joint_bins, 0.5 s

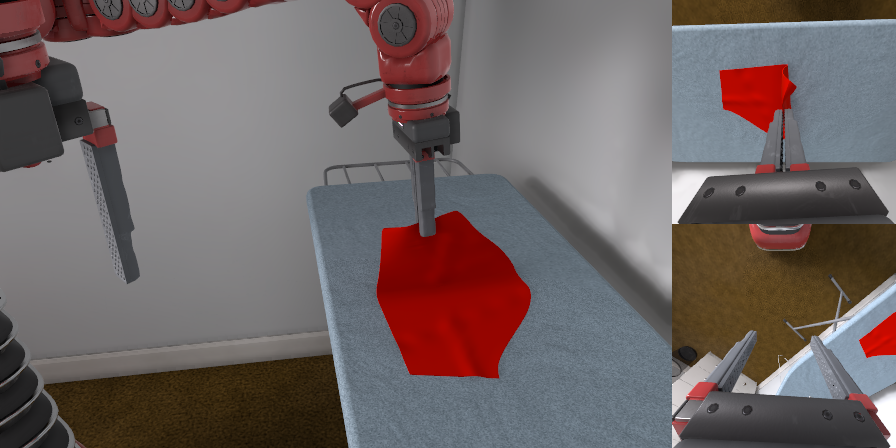R joints 30 37 -32 5 21 -39 48, 612 24 1101, 0 0 -100, 10 100 0, 80. L joints 66 31 -28 3 1 -33 40, 659 419 987, 9 7 -99, -75 66 -3, 2. Torso joints 702. Camera 923 -82 1299, -54 68 -49, 79 61 -2

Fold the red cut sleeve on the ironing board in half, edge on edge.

127 128 129 128 128 128 129 255 128 128 128 128 128 128 128 18 128
